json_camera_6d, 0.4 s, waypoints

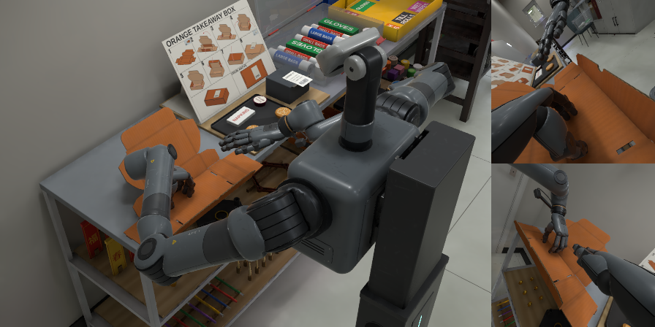R 25 -9 1752, -25 77 59, -96 -28 -4, 28, tips 58 103 74, 33 143 97, 6 153 101, -22 144 96. L -193 101 1719, 1 75 66, -63 52 -58, 49, tips 17 -14 124, 26 -79 125, 6 -80 124, -16 -80 121. Base. Camera 2002, -2 -76 -65
{"right": {"position": [0.025, -0.009, 1.752], "rotation": [-0.134, 0.578, -0.805, -0.959, -0.280, -0.041], "gripper": 0.028, "thumb": [0.058, 0.103, 0.074], "index": [0.033, 0.143, 0.097], "middle": [0.006, 0.153, 0.101], "ring": [-0.022, 0.144, 0.096]}, "left": {"position": [-0.193, 0.101, 1.719], "rotation": [0.779, 0.408, -0.476, -0.627, 0.517, -0.583], "gripper": 0.049, "thumb": [0.017, -0.014, 0.124], "index": [0.026, -0.079, 0.125], "middle": [0.006, -0.080, 0.124], "ring": [-0.016, -0.080, 0.121]}, "base": [0.000, 0.000, 0.000]}

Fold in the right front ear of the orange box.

{"right": {"position": [0.024, -0.008, 1.753], "rotation": [-0.138, 0.578, -0.805, -0.959, -0.280, -0.037], "gripper": 0.048, "thumb": [0.077, 0.056, 0.103], "index": [0.031, 0.123, 0.114], "middle": [0.006, 0.132, 0.116], "ring": [-0.020, 0.134, 0.106]}, "left": {"position": [-0.193, 0.112, 1.724], "rotation": [0.779, 0.402, -0.480, -0.627, 0.512, -0.587], "gripper": 0.048, "thumb": [0.019, -0.015, 0.124], "index": [0.027, -0.078, 0.125], "middle": [0.006, -0.080, 0.124], "ring": [-0.016, -0.080, 0.121]}, "base": [0.000, 0.000, 0.001]}
